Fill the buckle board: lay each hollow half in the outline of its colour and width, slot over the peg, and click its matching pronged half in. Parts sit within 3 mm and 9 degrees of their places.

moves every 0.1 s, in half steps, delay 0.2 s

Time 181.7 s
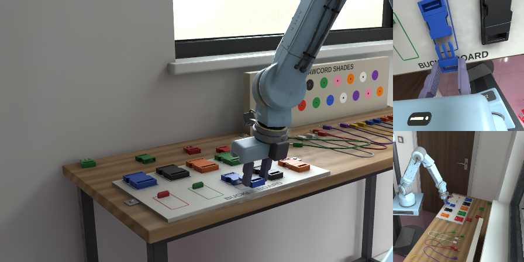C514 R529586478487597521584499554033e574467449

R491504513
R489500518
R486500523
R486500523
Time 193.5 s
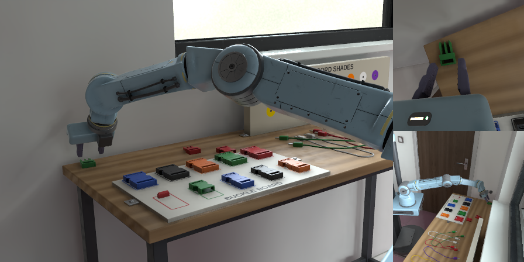C514 R434584533475579556591499542041e518533466

hold
hold
hold
R500510500
R499520498
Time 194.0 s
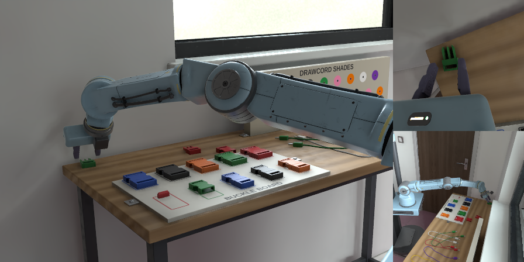C514 R433585533475579556591499542041e517537465

R499526498
R498524501
R498516501
R496506499
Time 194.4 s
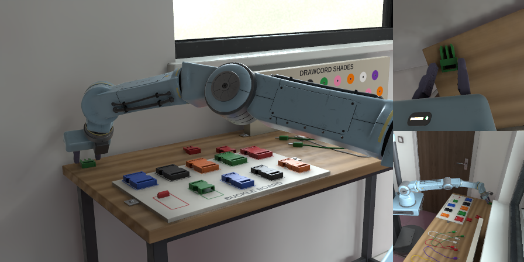C514 R433589533475579556591499542041e516539465

R498500499
hold
R500500500500500500482
hold
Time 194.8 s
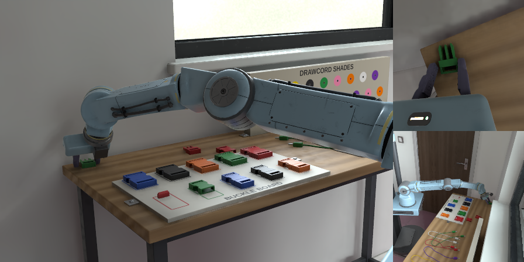C514 R432590533475579556591499542041e516540465

R499500498
hold
hold
hold
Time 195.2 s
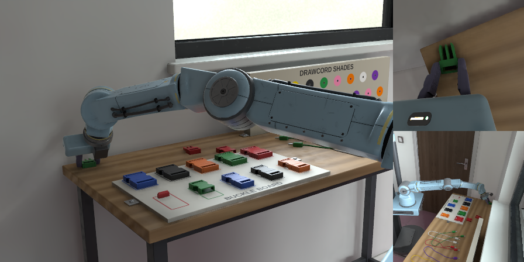C514 R432590533475579557591499542034e516540465

hold
hold
R500482500
R502464499
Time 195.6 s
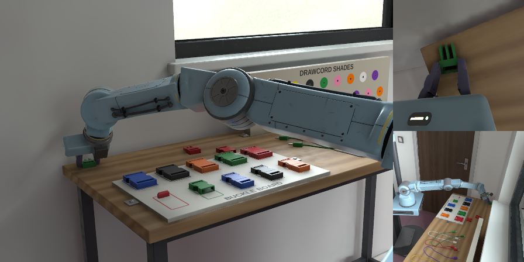C514 R432590533475579557591499542033e516540465

R511462488
R522472481
R529476477500498500500
R528478475
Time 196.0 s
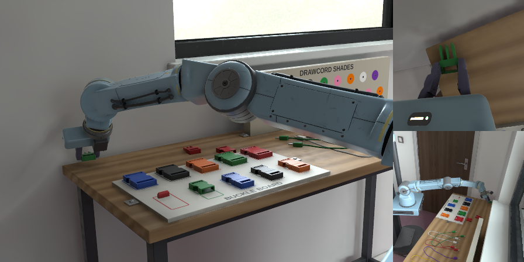C514 R434584531475579557591499542033e519529465

R537480469
R548486459500498500500
R555488453500496500500
R564490446499496498500
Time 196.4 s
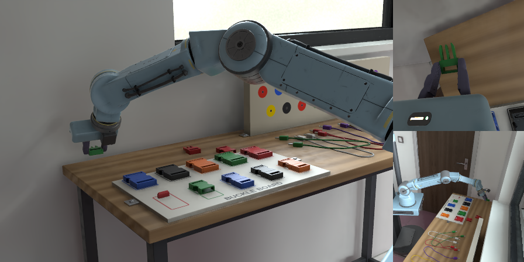C514 R441580525474578557590499543033e527511464

R576494438498496499500
R582494432498496499500
R582496432499496498500
R582498430
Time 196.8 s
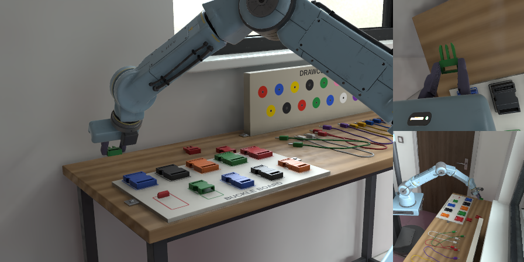C514 R456577513472579555589499546033e536492456

R581500429500496500500e536438446
R581502429
R582504430499496498500
R582504430499496498500
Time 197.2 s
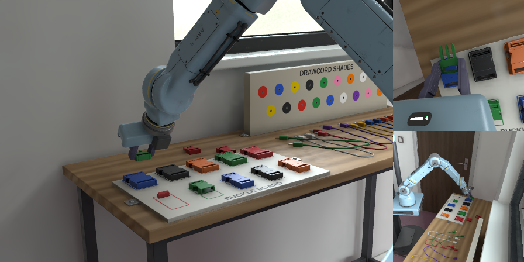C514 R474577498470579554588500548033e544478444

R582506430500496500500e542462471
R580510431500496500500
R582514432500496500500
R577516436500496500500
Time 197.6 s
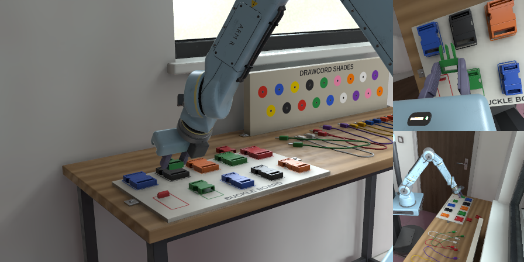C514 R492577483469579553586500551033e553469437

R568520441500494500500
R551520454
R533518472
R515512487
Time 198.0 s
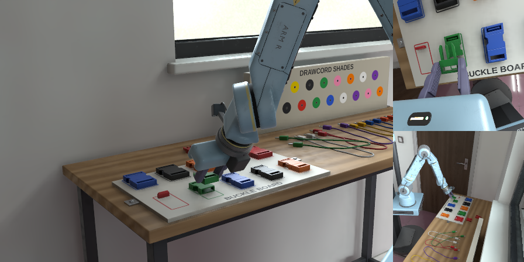C514 R509581469467579552584500554033e558466435

R505506494499498498500
hold
R500500500500500500500
hold
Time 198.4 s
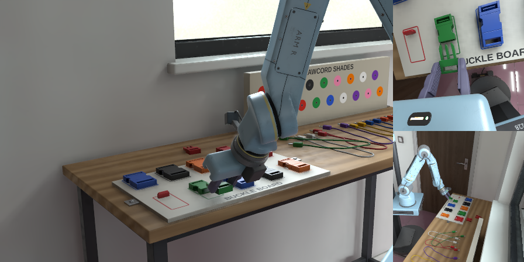C514 R512583466467579552584499555033e558466435

hold
R499506502
R498514507
R496520507
R495520506
